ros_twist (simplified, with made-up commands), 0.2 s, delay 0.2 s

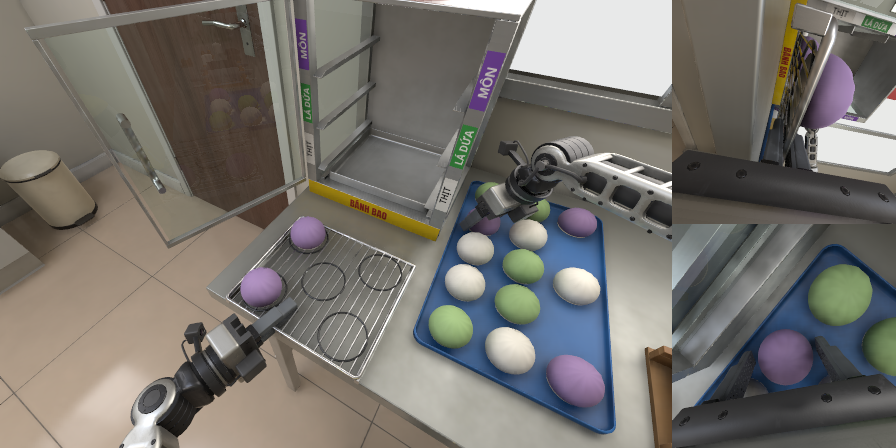R 570 -315 25, 31 14 -94, 40 -92 0, 80. L 359 78 29, 69 -72 1, -1 0 100, 5. Base. Head 0 47. Camera 120 0 491, 68 0 -73, 0 -100 0

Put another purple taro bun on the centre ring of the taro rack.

right_twist: {linear: {x: 0.000, y: -0.001, z: -0.003}, angular: {x: 0.00, y: 0.00, z: 0.00}}
right_gripper: {position: 0.068}
left_twist: {linear: {x: 0.000, y: 0.000, z: 0.000}, angular: {x: 0.00, y: 0.00, z: 0.00}}
left_gripper: {position: 0.000}
cmd_vel: {linear: {x: 0.000, y: 0.000}, angular: {z: 0.00}}
head: {pan: 0.00, tilt: 0.00}
